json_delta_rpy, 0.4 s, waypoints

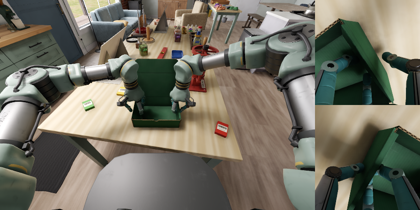R 504 -104 824, -10 5 -99, 8 100 4, 6, tips 0 -16 145, 6 5 142, -6 6 143. L 508 101 828, -6 -8 -100, 1 100 -8, 49, tips 0 41 147, 23 -14 147, -25 -16 147. Base. Head 0 47. Camera 106 0 1297, 68 0 -73, 0 -100 0

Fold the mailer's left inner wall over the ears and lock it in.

{"right": {"position": {"x": -0.2, "y": 0.3, "z": -2.1}, "rotation": {"roll": 0.1, "pitch": 0.0, "yaw": 0.1}, "grip": 0.00, "thumb": {"thumb_x": 0.0, "thumb_y": 6.8, "thumb_z": -3.2}, "index": {"index_x": -4.1, "index_y": -4.3, "index_z": -3.0}, "middle": {"middle_x": 4.9, "middle_y": -5.2, "middle_z": -3.0}}, "left": {"position": {"x": 3.1, "y": 6.2, "z": 0.3}, "rotation": {"roll": -4.9, "pitch": 2.5, "yaw": 0.2}, "grip": 0.21, "thumb": {"thumb_x": 0.0, "thumb_y": 0.1, "thumb_z": -0.5}, "index": {"index_x": -6.7, "index_y": 4.9, "index_z": 0.1}, "middle": {"middle_x": 8.6, "middle_y": 6.5, "middle_z": 0.1}}, "base": {"forward": 0.0, "left": -0.1, "turn_left": 0.0}}
